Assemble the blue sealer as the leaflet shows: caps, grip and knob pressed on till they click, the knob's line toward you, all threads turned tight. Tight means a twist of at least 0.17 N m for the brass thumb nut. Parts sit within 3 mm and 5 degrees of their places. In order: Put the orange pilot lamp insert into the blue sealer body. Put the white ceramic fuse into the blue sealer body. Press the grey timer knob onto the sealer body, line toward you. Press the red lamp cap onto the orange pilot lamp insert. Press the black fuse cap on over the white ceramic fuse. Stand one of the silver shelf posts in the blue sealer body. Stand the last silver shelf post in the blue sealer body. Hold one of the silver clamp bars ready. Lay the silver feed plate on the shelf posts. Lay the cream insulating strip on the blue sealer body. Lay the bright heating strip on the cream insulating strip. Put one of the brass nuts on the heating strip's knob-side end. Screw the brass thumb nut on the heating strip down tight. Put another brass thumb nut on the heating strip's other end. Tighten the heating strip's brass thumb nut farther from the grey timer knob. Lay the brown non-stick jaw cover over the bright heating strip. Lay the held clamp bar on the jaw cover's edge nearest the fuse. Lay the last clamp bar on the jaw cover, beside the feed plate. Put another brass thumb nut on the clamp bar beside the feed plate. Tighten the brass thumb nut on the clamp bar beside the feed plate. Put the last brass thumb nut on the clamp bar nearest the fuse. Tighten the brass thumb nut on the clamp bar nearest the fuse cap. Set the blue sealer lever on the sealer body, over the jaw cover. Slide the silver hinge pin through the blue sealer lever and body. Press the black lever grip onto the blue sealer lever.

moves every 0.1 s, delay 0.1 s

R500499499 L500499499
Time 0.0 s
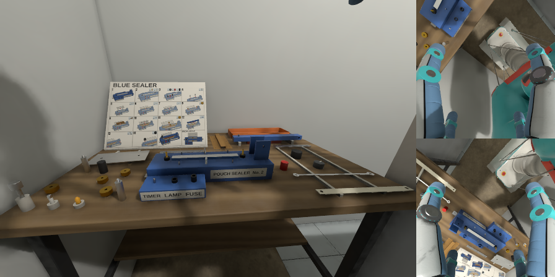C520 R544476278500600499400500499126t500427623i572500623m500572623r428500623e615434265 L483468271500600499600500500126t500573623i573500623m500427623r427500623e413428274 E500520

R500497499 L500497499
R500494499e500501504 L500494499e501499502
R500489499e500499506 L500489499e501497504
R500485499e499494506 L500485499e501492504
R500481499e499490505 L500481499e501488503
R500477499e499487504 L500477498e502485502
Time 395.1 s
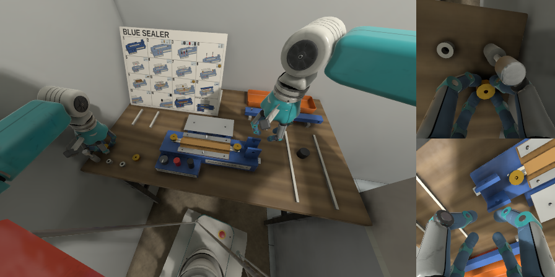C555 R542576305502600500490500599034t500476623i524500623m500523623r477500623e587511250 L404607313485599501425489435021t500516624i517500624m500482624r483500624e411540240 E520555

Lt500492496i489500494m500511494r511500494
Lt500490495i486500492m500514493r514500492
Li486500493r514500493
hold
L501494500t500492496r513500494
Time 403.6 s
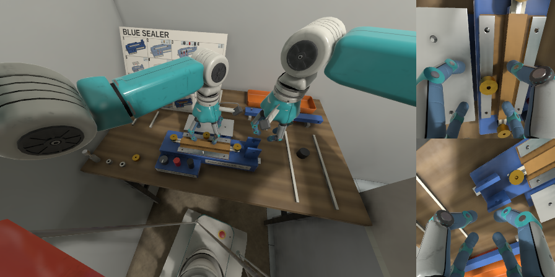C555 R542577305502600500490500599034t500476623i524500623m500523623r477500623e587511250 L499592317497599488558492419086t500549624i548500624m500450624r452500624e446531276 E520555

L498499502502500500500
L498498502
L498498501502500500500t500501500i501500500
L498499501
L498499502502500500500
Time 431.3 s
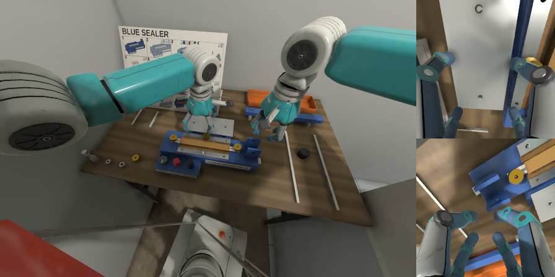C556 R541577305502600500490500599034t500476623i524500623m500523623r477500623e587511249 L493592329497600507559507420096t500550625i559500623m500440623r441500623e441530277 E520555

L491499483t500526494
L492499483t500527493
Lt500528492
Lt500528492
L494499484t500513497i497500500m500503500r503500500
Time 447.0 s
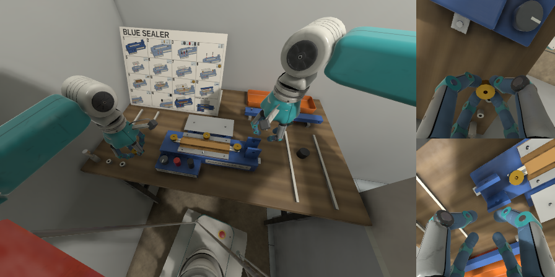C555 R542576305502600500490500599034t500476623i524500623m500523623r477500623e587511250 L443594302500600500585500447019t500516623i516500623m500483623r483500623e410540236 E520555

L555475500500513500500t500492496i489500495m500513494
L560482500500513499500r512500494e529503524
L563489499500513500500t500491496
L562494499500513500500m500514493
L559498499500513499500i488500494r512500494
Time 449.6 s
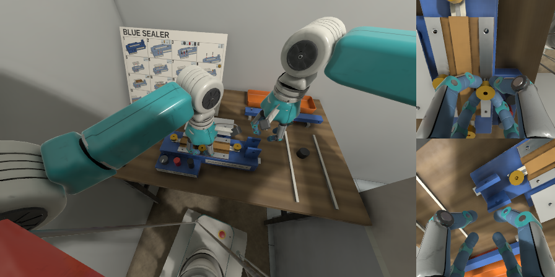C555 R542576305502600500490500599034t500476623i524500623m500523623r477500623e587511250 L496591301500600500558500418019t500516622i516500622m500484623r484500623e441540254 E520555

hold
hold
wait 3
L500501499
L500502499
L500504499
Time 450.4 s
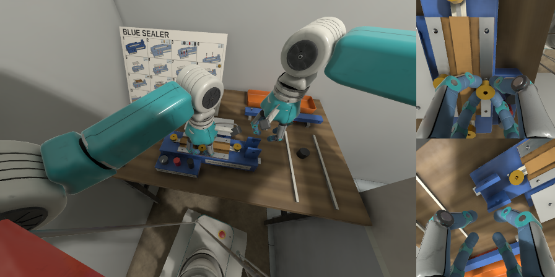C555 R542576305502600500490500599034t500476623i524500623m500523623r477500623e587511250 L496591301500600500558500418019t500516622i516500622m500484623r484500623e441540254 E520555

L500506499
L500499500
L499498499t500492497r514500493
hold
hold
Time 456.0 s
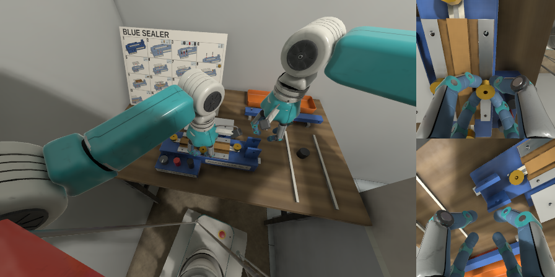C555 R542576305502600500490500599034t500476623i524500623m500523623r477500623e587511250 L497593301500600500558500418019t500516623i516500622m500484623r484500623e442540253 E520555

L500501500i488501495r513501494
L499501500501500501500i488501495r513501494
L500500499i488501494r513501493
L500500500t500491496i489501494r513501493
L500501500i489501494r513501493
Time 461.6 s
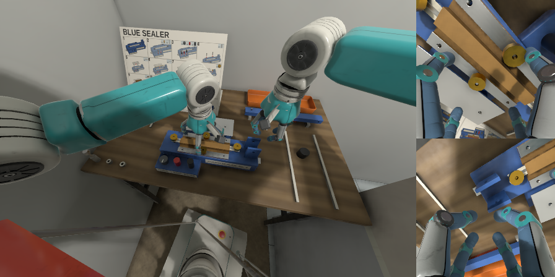C555 R542576305502600500490500599034t500476623i524500623m500523623r477500623e587511250 L495591316503599515483515403113t500567622i559500623m500441623r441500623e433536270 E520555

L502498510t500489501
L505498507t500491501
L506498503t500497501
L507498501t500501501
L509499499t500502500
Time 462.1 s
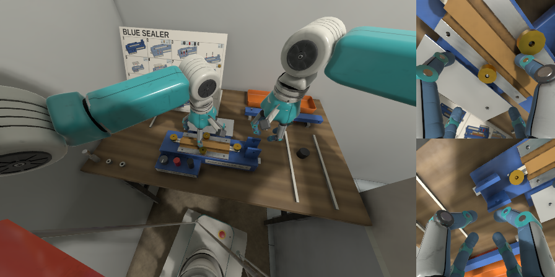C555 R542576305502600500490500599034t500476623i524500623m500523623r477500623e587511250 L498591319503599515483515403103t500557623i559500623m500441623r441500623e436535272 E520555

L510499495t500502500
L510499489
L507500485t500503500
L504501482t500506499
L500501483t500509499e497503494
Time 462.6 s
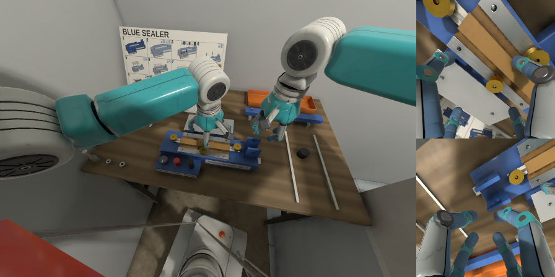C555 R541577305502600500490500599034t500476623i524500623m500523623r477500623e587511250 L502591316504599515483516403098t500552624i559500623m500441623r441500623e438535270 E520555

L497501486500500501500t500512498
L492500492t500512498
L491500496t500509498
L490500500
L490499504t500498500
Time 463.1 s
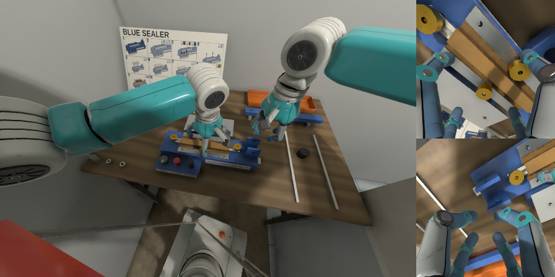C555 R542576305502600500490500599034t500476623i524500623m500523623r477500623e587511250 L500591312503599515483516403111t500565622i559500623m500441623r441500623e436536268 E520555

L490499507t500495501
L491499509t500492502
L492499511t500490502
L494499513t500488502
L498498513t500486503
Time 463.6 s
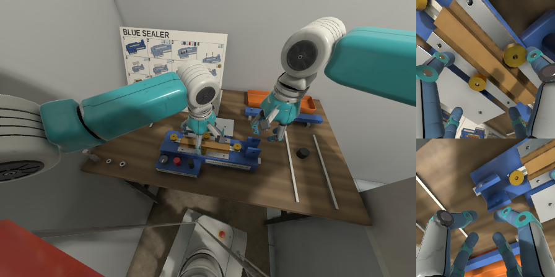C555 R542576305502600500490500599034t500476623i524500623m500523623r477500623e587511250 L496592315503599515483515403113t500567621i559500623m500441623r441500623e433536269 E520555

L503498510t500487502
L505498506t500491501
L506497503t500499500
L507497502t500501500
L509499501
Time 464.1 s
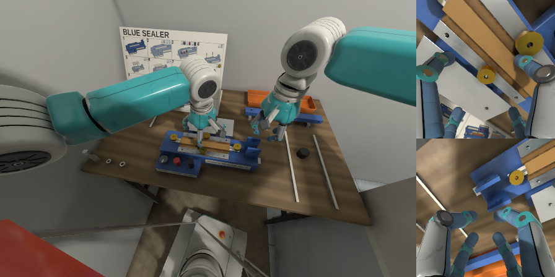C555 R542576305502600500490500599034t500476623i524500623m500523623r477500623e587511250 L498591319503599515483516403102t500556624i559500623m500441623r441500623e435534272 E520555

L510499496t500502500
L510499489
L507500485t500502500
L504501483t500505499
L500502484t500509499
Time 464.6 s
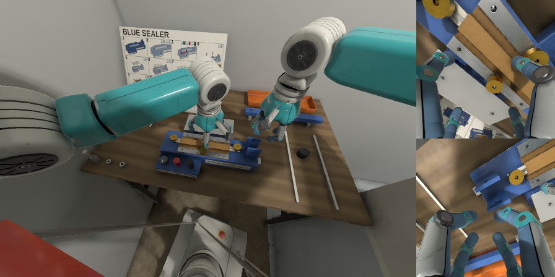C555 R542577305502600500490500599034t500476623i524500623m500523623r477500623e587511250 L502591316503599516483516403098t500552624i559500623m500441623r441500623e438535271 E520555

L496502486t500512499
L492501491t500512498
L491500496t500509498
L490499501
L490499504
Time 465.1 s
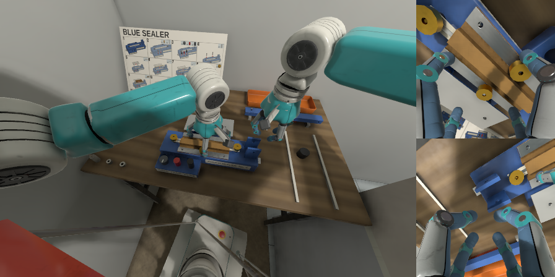C555 R541576305502600500490500599034t500476623i524500623m500523623r477500623e587511250 L500592312503599515483516403111t500565622i559500623m500441623r441500623e435536268 E520555

L493499503t500499500
L496499502t500496501
Lt500494502
Lt500492502
Lt500491502
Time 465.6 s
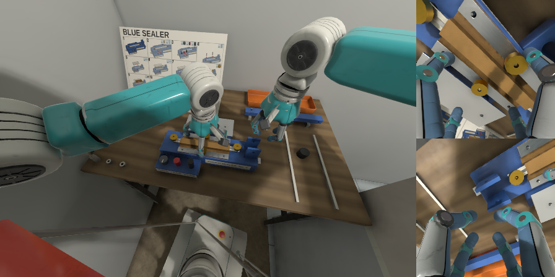C555 R541576305502600500490500599034t500476623i524500623m500523623r477500623e587511250 L498592313503599515483515403113t500567622i559500623m500441623r441500623e434536268 E520555

L497498504t500490502
L493497509t500489502
L493497513t500488502
L495498514501500500500t500486502
L500498512t500485502
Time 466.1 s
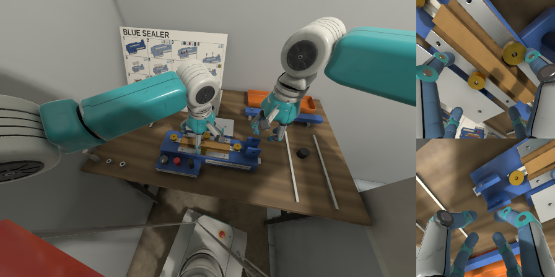C555 R542576305502600500490500599034t500476623i524500623m500523623r477500623e587511250 L495591316502599515483515403108t500562623i559500623m500441623r441500623e433536270 E520555

L503498509t500489501
L504498505t500499500
L505498504t500502500
L507499502t500503500
L509499500t500503500
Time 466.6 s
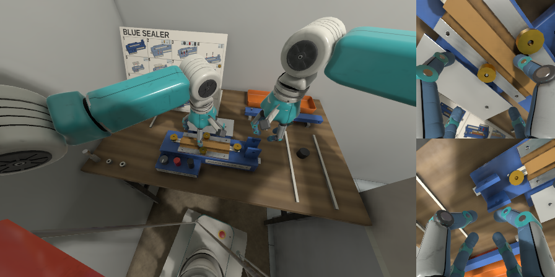C555 R542576305502600500490500599034t500476623i524500623m500523623r477500623e587511250 L497591320503599515483515403102t500556624i559500623m500441623r441500623e436534272 E520555

L510499494t500503499
L510500489t500503499
L507500486
L505501483t500506499
L501501483t500509499
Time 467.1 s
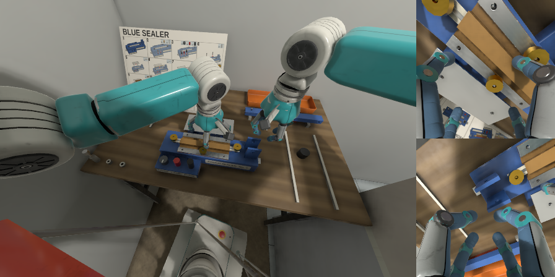C555 R541577305502600500490500599034t500476623i524500623m500523623r477500623e587511250 L502591316503599516483516403097t500551623i559500623m500441623r441500623e438535270 E520555

L497501485t500512499
L492501491t500513499
L490500496t500510499
L490499501
L491499504t500498500e491499504
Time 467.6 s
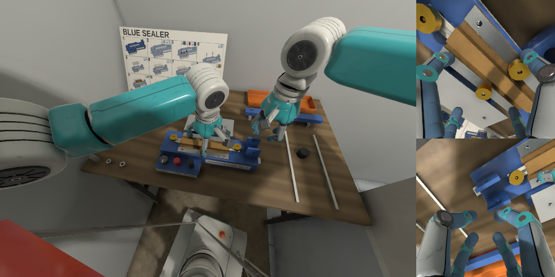C555 R542576305502600500490500599034t500476623i524500623m500523623r477500623e587511250 L500591312503599515483516403111t500566622i559500623m500441623r441500623e436536268 E520555

L490499507t500495501
L490499510t500492501
L492499512t500490502
L495499513t500488502
L499498512t500487502
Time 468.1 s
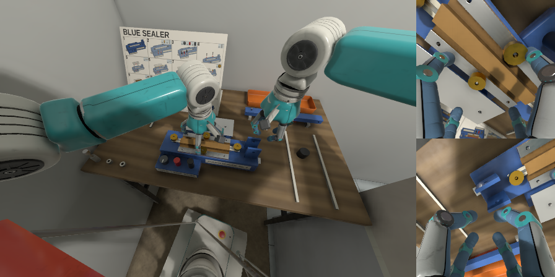C555 R542576305502600500490500599034t500476623i524500623m500523623r477500623e587511250 L496592316502599515483515403113t500567622i559500623m500441623r441500623e433536270 E520555

L503498509t500488501
L505498506
L505497503t500499500
L507497502t500500501
L510498500
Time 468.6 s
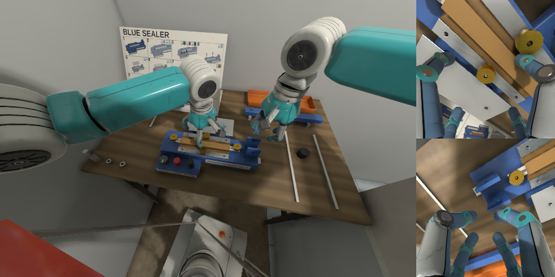C555 R542576305502600500490500599034t500476623i524500623m500523623r477500623e587511250 L497591319503599515483515403103t500557623i559500623m500441623r441500623e435534273 E520555

L510499496t500501500
L509499490
L507500485
L505502482t500504500
L501503484t500508499
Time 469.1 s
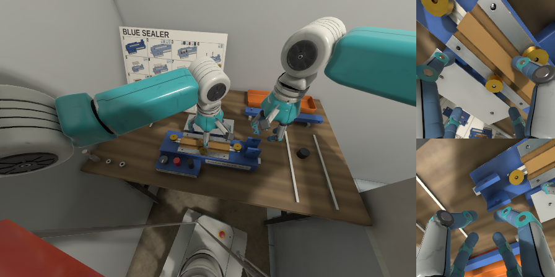C555 R542577305502600500490500599034t500476623i524500623m500523623r477500623e587511250 L502591316503599516483516403097t500551624i559500623m500441623r441500623e438534271 E520555

L497503487t500512499
L492502491t500514498
L490501495t500512498
L488500500
L489499504
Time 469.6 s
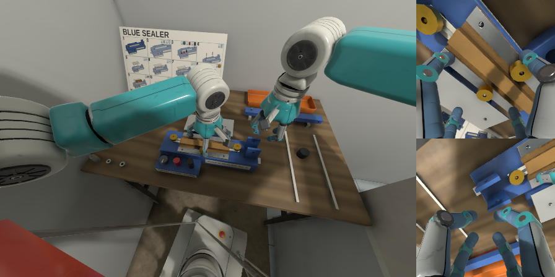C555 R541576305502600500490500599034t500476623i524500623m500523623r477500623e587511250 L500592312503599515484516403111t500565622i559500623m500441623r441500623e436536268 E520555

L490499506t500499500
L491499509t500496501
L492499511t500493502
L494499512t500490503
L498499512t500488503
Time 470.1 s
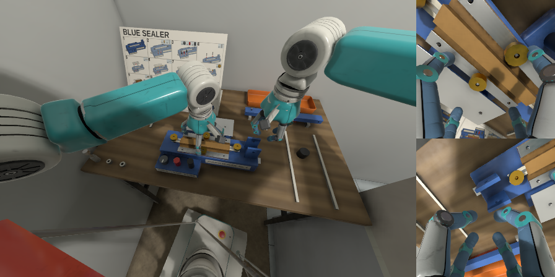C555 R542576305502600500490500599034t500476623i524500623m500523623r477500623e587511250 L496592316502599515483515403115t500569621i559500623m500441623r441500623e433536269 E520555

L502498510t500487502
L505496506t500490501
L506495503t500497500
L507496502t500498500
L509498500
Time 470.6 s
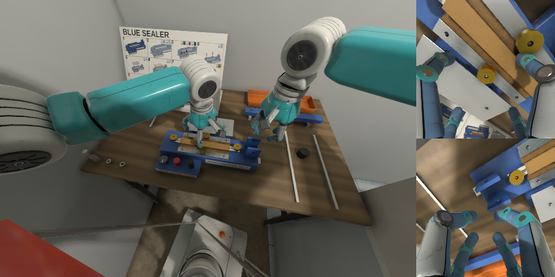C555 R542576305502600500490500599034t500476623i524500623m500523623r477500623e587511250 L498591320503599515483516403104t500558623i559500623m500441623r441500623e436534272 E520555

L510499495t500499500
L510499490t500500501
L507500486t500501500
L504502483t500504500
L500504484t500508499
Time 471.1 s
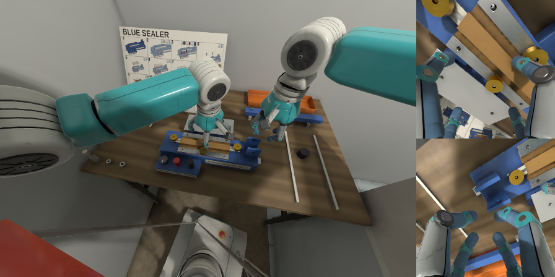C555 R542577305502600500490500599034t500476623i524500623m500523623r477500623e587511250 L502591315503599516483516403097t500551624i559500623m500441623r441500623e438535270 E520555

L497504486t500511499
L493504490t500513499
L490502495t500512498
L488500501
L488499504
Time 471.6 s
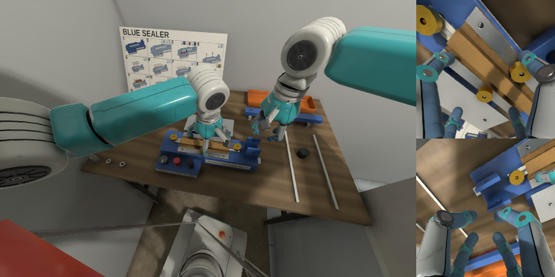C555 R541576305502600500490500599034t500476623i524500623m500523623r477500623e587511250 L501592312503599515484516403110t500564623i559500623m500441623r441500623e437536268 E520555

L489499507
L491499509t500496501
L493499511t500493502
L495499512t500491502
L498498512t500488503
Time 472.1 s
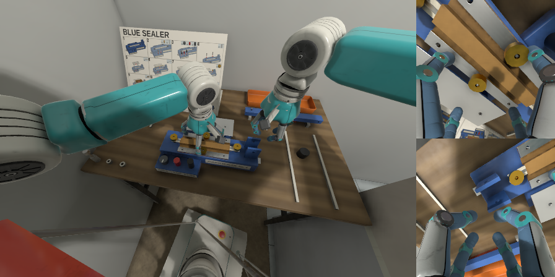C555 R542576305502600500490500599034t500476623i524500623m500523623r477500623e587511250 L496593316502599515483515403116t500570621i559500623m500441623r441500623e433536269 E520555

L502496510t500487503
L505495507t500489502
L506495503t500496500
L507496501
L509497500t500498500
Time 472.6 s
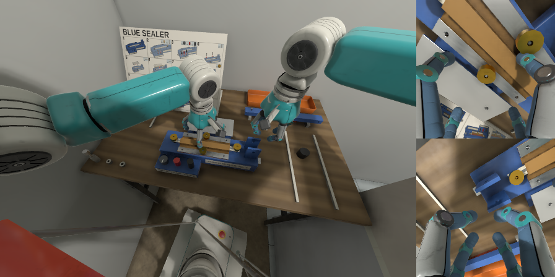C555 R542576305502600500490500599034t500476623i524500623m500523623r477500623e587511250 L497591319503599515483515403105t500559623i559500623m500441623r441500623e435535272 E520555

L510499495
L510499490
L507501486t500501500e502502496
L505502483t500504500
L500504484t500508499
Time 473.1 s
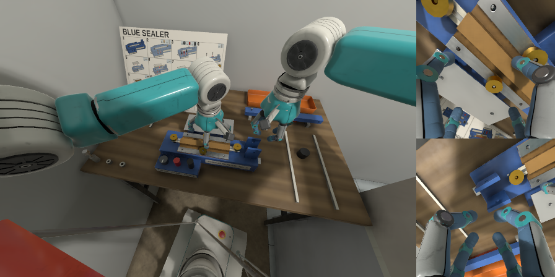C555 R541576305502600500490500599034t500476623i524500623m500523623r477500623e587511250 L502591316503599516483516403097t500551624i559500623m500441623r441500623e438534271 E520555

L497505487t500511499
L492505491t500513498
L490503495t500511498
L488501500t500507499
L489499504
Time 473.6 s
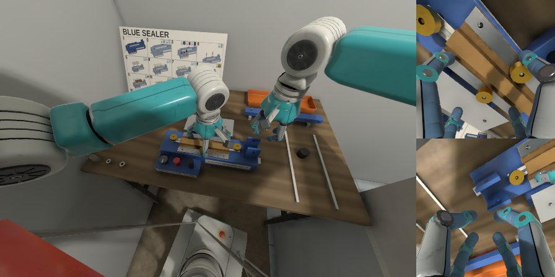C555 R541576305502600500490500599034t500476623i524500623m500523623r477500623e587511250 L500593312503599515484516403110t500564622i559500623m500441623r441500623e436536268 E520555

L492499504t500499501
Lt500496501
Lt500494501
Lt500492501
Lt500491502
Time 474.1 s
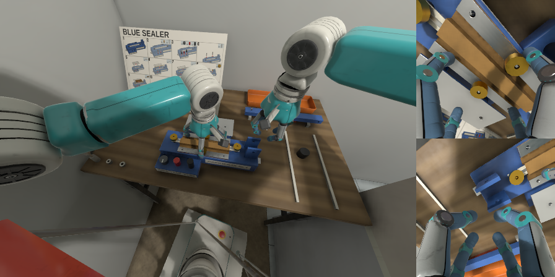C555 R542576305502600500490500599034t500476623i524500623m500523623r477500623e587511250 L498593313503599515483515403113t500567622i559500623m500441623r441500623e434536268 E520555

L497497504t500490502
L495494508t500489502
L494493512t500488502
L496495514t500486502
L500496513501500500500t500485502
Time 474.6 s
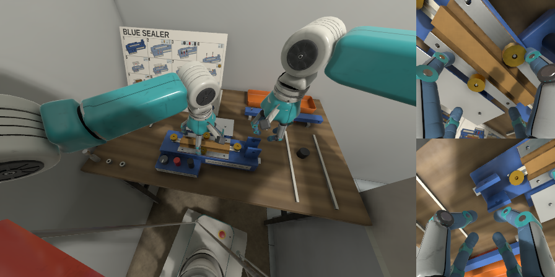C555 R542576305502600500490500599034t500476623i524500623m500523623r477500623e587511250 L495592316502599515483516403109t500563623i559500623m500441623r441500623e433535270 E520555

L504496509t500487501
L505498505t500496500
L505498504t500501500
L508498503
L510498500t500501500
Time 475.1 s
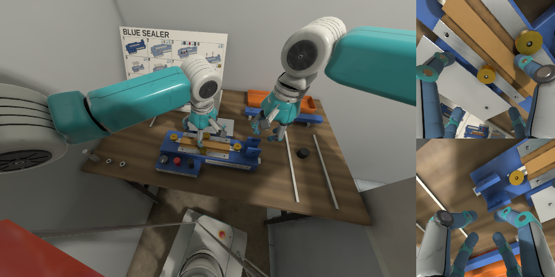C555 R542576305502600500490500599034t500476623i524500623m500523623r477500623e587511250 L497591319502599515483516403102t500556623i559500623m500441623r441500623e435534272 E520555

L510499495t500501500
L509500489t500502500
L506500486
L504501483t500505500
L501502484t500508499
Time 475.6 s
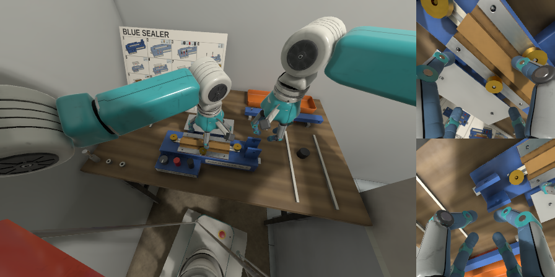C555 R541576305502600500490500599034t500476623i524500623m500523623r477500623e587511250 L502591315502599516483516403097t500551624i559500623m500441623r441500623e438535270 E520555

L497501487t500512499
L493501492t500513498
L491500496t500511498
L489500500
L490499504
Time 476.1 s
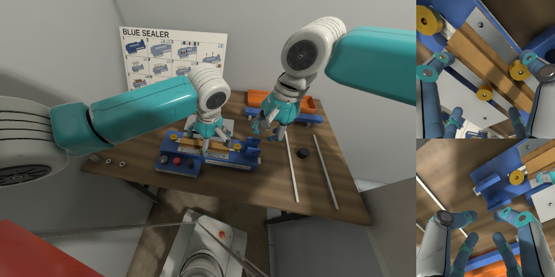C555 R541576305502600500490500599034t500476623i524500623m500523623r477500623e587511250 L500592312502599516483516403110t500564622i559500623m500441623r441500623e437536268 E520555

L490499507t500498500
L490499509t500494501
L493499511t500491502
L495498513t500489502
L497498513t500487503
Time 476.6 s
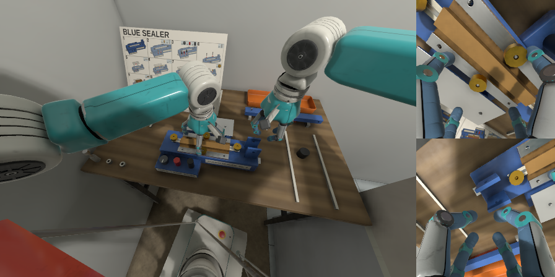C555 R542576305502600500490500599034t500476623i524500623m500523623r477500623e587511250 L496592316502599515483515403116t500570621i559500623m500441623r441500623e433536270 E520555

L501498512t500484503
L505497508t500485503
L507496504t500495501
L508496502t500497500
L509498500t500498500
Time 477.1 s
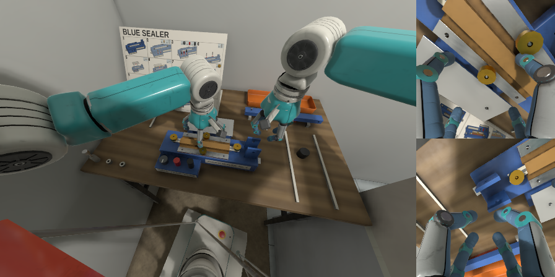C555 R542576305502600500490500599034t500476623i524500623m500523623r477500623e587511250 L498591319502599516483516403103t500557624i559500623m500441623r441500623e436534272 E520555

L510499495
L509499490t500501500
L507501486t500502500
L504503484t500504500
L501502484t500508499
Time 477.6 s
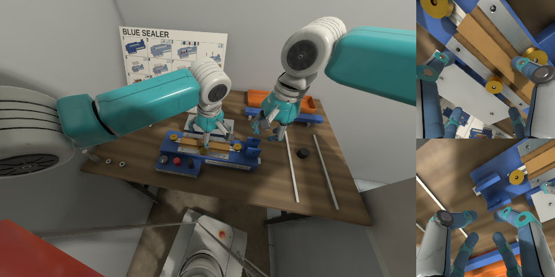C555 R542576305502600500490500599034t500476623i524500623m500523623r477500623e587511250 L502591315502599516483516403096t500550624i559500623m500441623r441500623e439535270 E520555

L497501487t500511499
L494501490t500516498
L490502492t500518498e491501498
L487502495t500521497e489501500
L483502498t500524496
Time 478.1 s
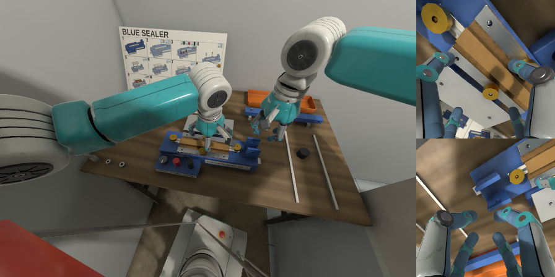C555 R541577305502600500490500599034t500476623i524500623m500523623r477500623e586511250 L502591313504598517484517403093t500548624i559500623m500441623r441500623e436536268 E520555

L480502501t500526496
L477503504t500527495
L475503507t500527494
L474504508t500525493
L474504508t500523493
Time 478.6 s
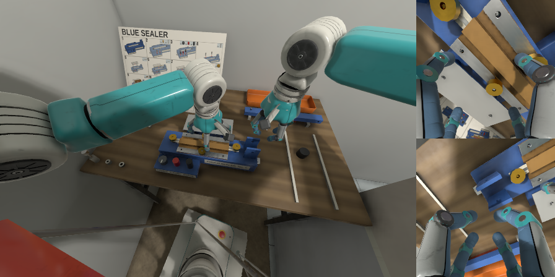C555 R541577305501600500490500599034t500476623i524500623m500523623r477500623e586511250 L501591316507598517489518402105t500559624i559500623m500441623r441500623e435535269 E520555

L475504507t500519493
L478502506t500515494
L481500504t500512495
L485499503t500509496
L489499501t500506497
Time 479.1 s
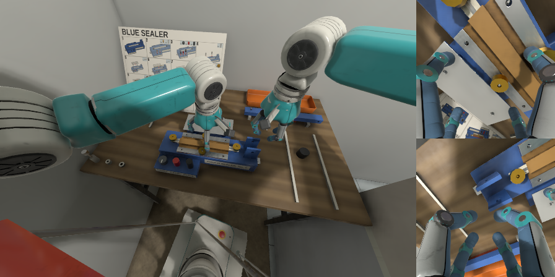C555 R541576305501600500490500599034t500476623i524500623m500523623r477500623e586511250 L501591319505598517491518402115t500569621i559500623m500441623r441500623e437535271 E520555

L492499496t500504498
L495498491t500502499
L497500486t500501500
L497502483t500502500
L497503483
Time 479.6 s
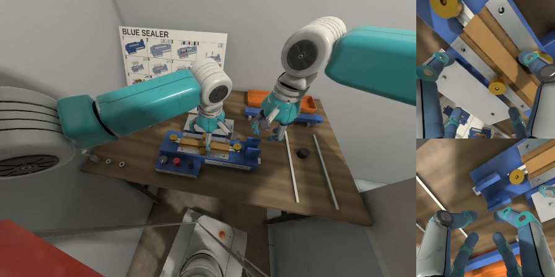C555 R541576305502600500490500599034t500476623i524500623m500523623r477500623e587511250 L503591315503598517486517403104t500558623i559500623m500441623r441500623e438535270 E520555

L495504485
L494501492
L493499497t500497501
L492499501t500494502
L491499504t500494501
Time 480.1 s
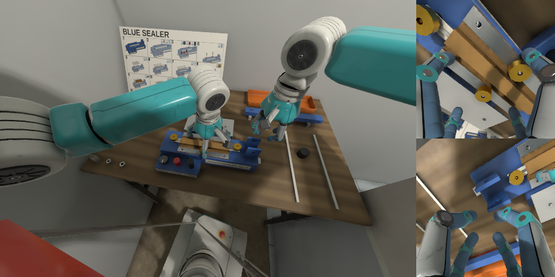C555 R541576305502600500490500599034t500476623i524500623m500523623r477500623e587511250 L500592312502599516483516403110t500564622i559500623m500441623r441500623e435536268 E520555

L491499507t500495501
L489499511t500493501
L492499513t500491502
L494499514t500488502
L496497514t500485503
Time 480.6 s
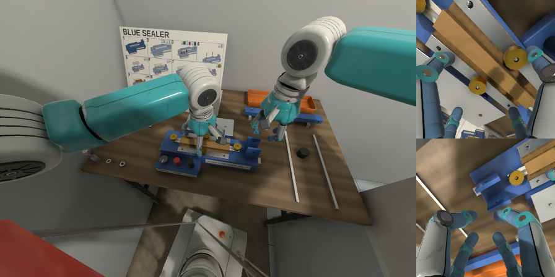C555 R541576305502600500490500599034t500476623i524500623m500523623r477500623e587511250 L496593316502599515483515403114t500568621i559500623m500441623r441500623e433536270 E520555

L502496512t500484502
L506494510t500484502
L507495504t500497500
L508495502
L509498500t500499501
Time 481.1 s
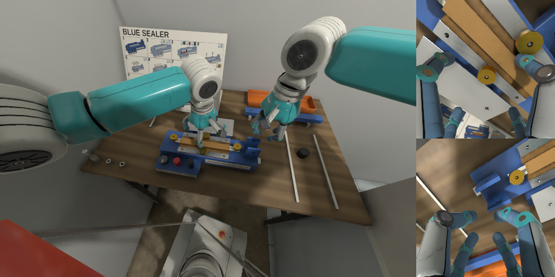C555 R542576305502600500490500599034t500476623i524500623m500523623r477500623e587511250 L497591319502599515483516403103t500557623i559500623m500441623r441500623e435534272 E520555

L510499495
L509499490t500502500
L507501486
L504503484t500504499
L501504484t500508499
